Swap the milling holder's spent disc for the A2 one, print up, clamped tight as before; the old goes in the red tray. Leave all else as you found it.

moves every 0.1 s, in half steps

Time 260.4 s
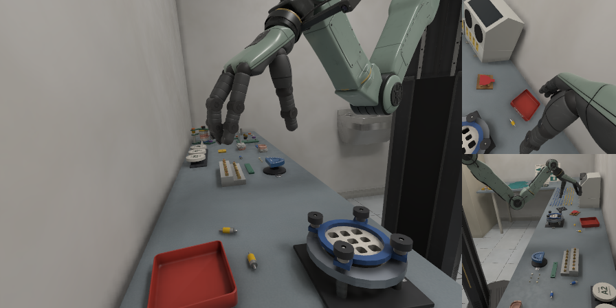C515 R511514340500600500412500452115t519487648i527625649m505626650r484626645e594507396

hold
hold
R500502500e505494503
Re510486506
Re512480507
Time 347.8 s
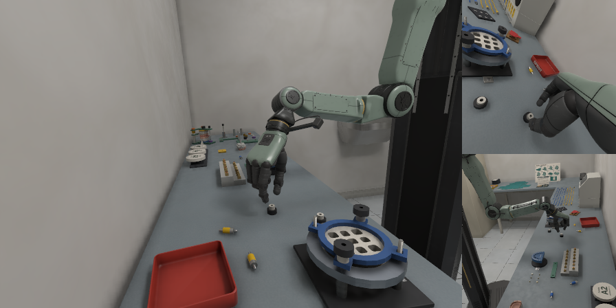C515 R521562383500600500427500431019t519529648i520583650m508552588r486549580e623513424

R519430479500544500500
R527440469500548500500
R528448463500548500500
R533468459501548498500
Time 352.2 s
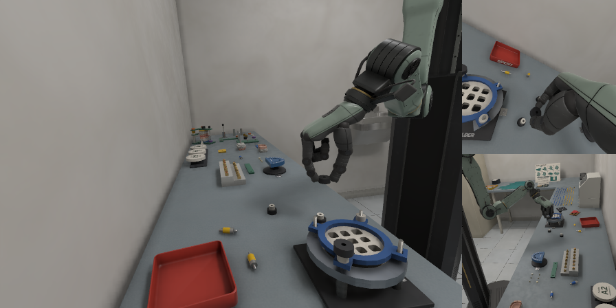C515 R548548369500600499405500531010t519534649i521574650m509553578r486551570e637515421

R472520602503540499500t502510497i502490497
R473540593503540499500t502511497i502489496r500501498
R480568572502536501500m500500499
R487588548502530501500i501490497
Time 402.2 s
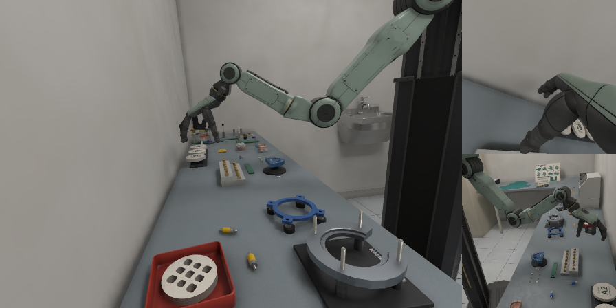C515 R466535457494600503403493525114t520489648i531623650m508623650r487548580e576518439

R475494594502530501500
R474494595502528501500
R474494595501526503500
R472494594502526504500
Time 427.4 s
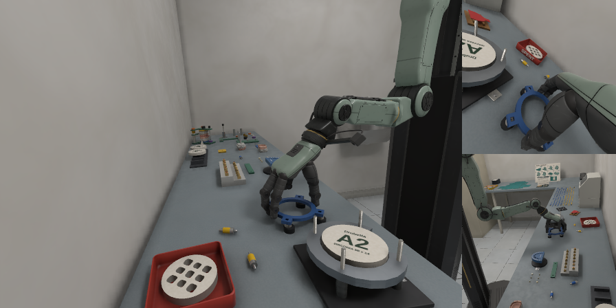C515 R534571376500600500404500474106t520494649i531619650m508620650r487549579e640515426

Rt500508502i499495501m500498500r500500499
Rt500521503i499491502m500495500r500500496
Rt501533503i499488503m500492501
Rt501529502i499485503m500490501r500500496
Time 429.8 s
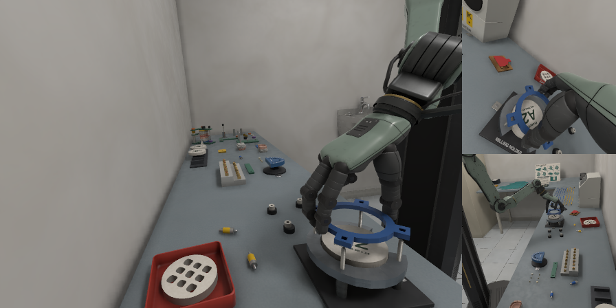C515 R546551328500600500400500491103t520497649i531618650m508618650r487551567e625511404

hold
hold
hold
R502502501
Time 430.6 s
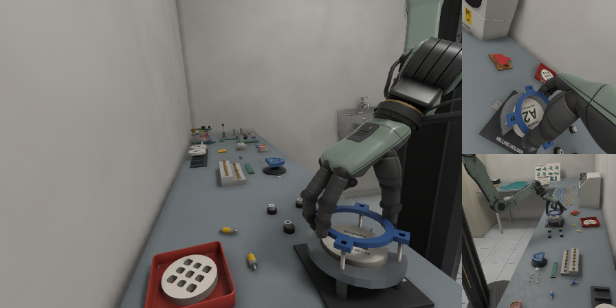C515 R546553328500600501400500492103t520497649i531618650m508618650r487551567e626511404

R500510500
R500510500
R500510500
R502508501
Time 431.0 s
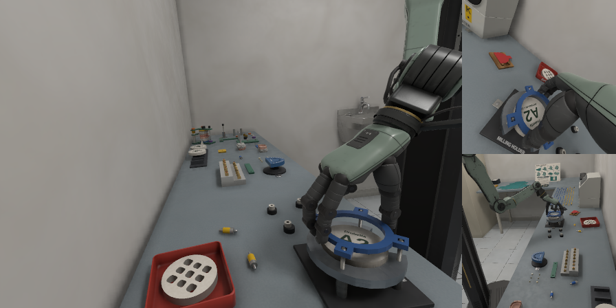C515 R546556328500600501400500492103t519496649i531618650m508618650r487551567e626511404

R501508503
R499510502
R500510500
R500510500
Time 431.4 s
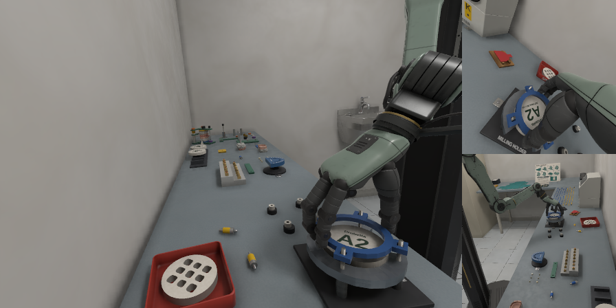C515 R546558328500600501400500492103t519496649i531618650m508618650r487551567e626511404

R500510500
R500510500
R500510500t502529501
hold
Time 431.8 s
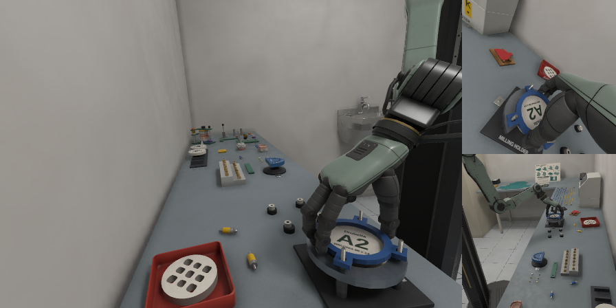C515 R546560328500600501400500492103t519496649i531618650m508618650r487551567e626511404

R500502500
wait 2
Rt502521502i499487502m500491500
Rt500507501i500496501m500497500
Rt499500500i500501500m500501500
Rt499500500
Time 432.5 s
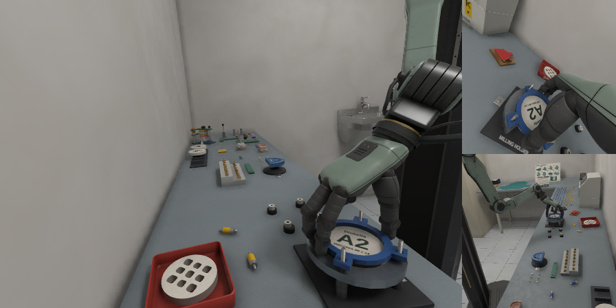C515 R546560328500600501400500492106t519495649i531620650m508620650r487551567e626511405

Rt500500501i500501500m500501500
Rt500500501m500501500
Rt500498500i500503500m500503500
Rt501494498i500505499m500505500r500499504
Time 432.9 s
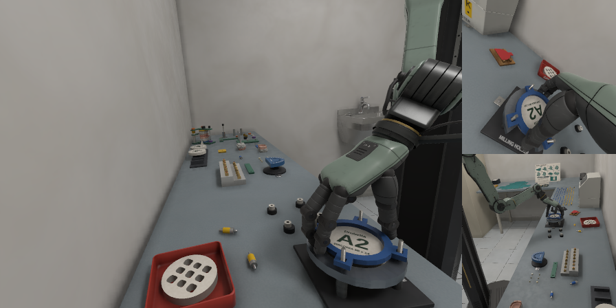C515 R546560328500600501400500492111t519492649i531622650m508622650r487551567e626511404

Rt501493498r500497507
Rt501495499i499502500r500498509
Rr500499507
Rr500500505
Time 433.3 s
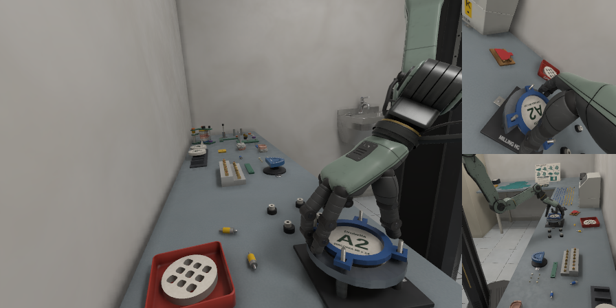C515 R546560328500600501400500492115t520486647i531625649m508625650r487549577e626511404

Rr500500503
hold
Rr500500501
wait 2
R502480501
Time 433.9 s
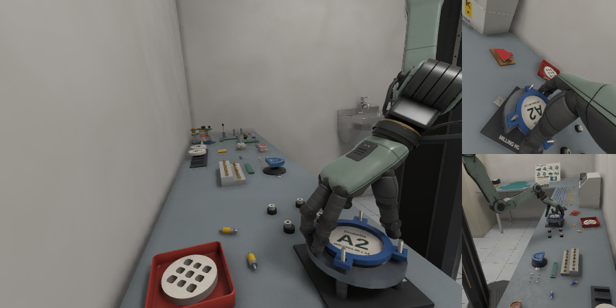C515 R546560329500600501400500492115t520487647i531625649m508625650r487549579e626511404

R502458501
R500452500
R500458500
R497476501
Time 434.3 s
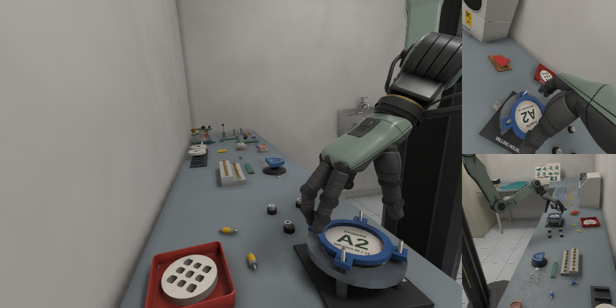C515 R546550329499600500400499492115t520487647i531625649m508625650r487549579e626511404

R498492499
hold
R500500500
hold
Ri499500500m500493500
Ri495500500m498465494
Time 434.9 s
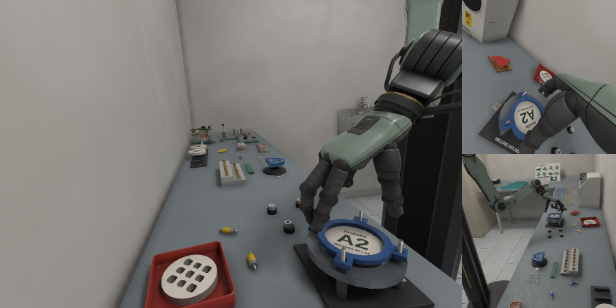C515 R546550329500600501400500492115t520487647i530625649m508624650r487549579e625511403

Ri491500499m498438470
Ri491500499m500440451
Rm502465449
hold
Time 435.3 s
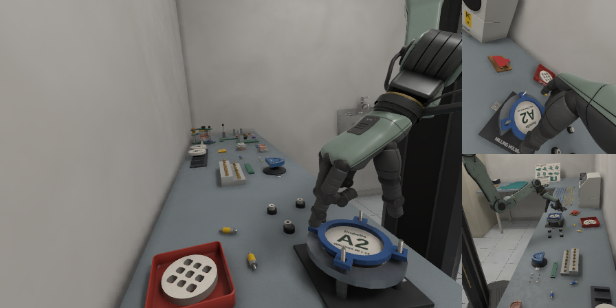C515 R546550329500600501400500492084t520487648i520625648m507555603r487549579e625511403

Ri499500500
Rm500499496
hold
hold
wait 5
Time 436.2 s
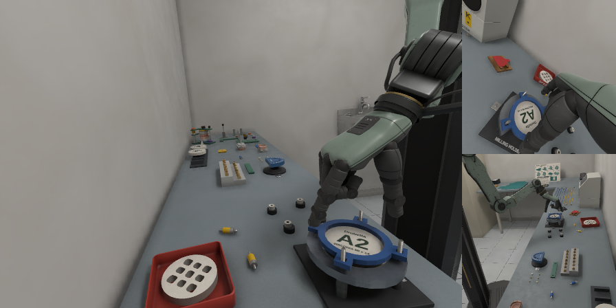C515 R546550329500600501400500492083t520487647i520625648m507552590r487549579e625511403

R501494514500496500500t500508502i500491502
R501490531500490500500t500511502i500488502
R502490540500486500500t500514501i500486501
R503494543500486500500t500511500i500489500
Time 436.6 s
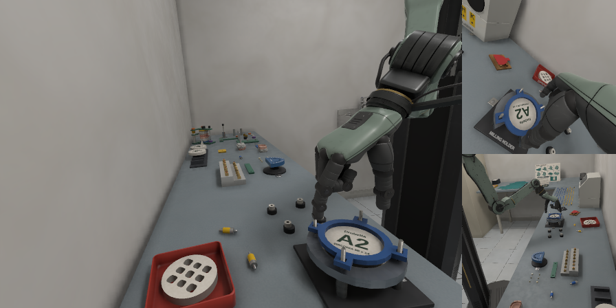C515 R546549334499600501401500485066t520498649i520613650m507552590r487549579e628512408

R501498542500484500500t499509500i500490500
R501500542500482500500t499508500i500490500
R501500542500480500500t500510500i500489500
R501500542500480500500t500509500i500489500
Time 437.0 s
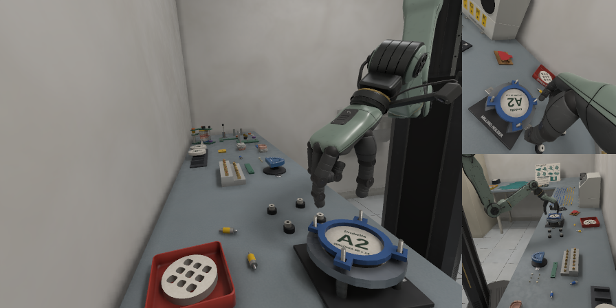C515 R547548344499600500404500471048t519509649i520600650m507552590r487549579e632514416

R501498542500478500500t500509500i500489500
R501500542500478500500t500509500i500489500
R501504542500478500500t500509500i500489500
R501504542500478500500t500510500i501489500
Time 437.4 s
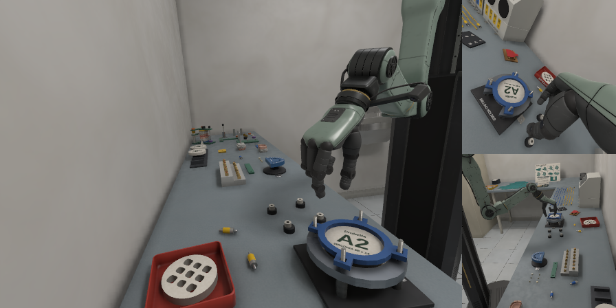C515 R547548353499600500411499455030t520520649i520586650m508552590r487549579e637515423

R502508540501478498500t500510500i500495500
R502514538501478498500t500511500i500495500
R500520537500478500500t500503499i500495499
R502524533500478500500t501511497i502485497m500500497r500500498
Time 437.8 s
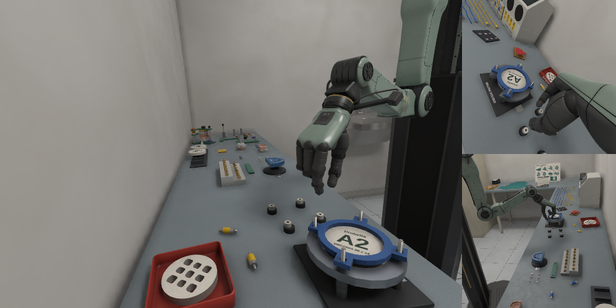C515 R547551362500600500420500440015t519531649i520579650m508552590r487549579e641515426

R502532529500480500500t500502500i500499500m500501500r500500501
R501536523500482500500t500506499i500497499r500499500
R499538518500484500500t501513497i502491497m500500498r500500498
R500540512500484500500t500499501i500504501m500500501r500500501
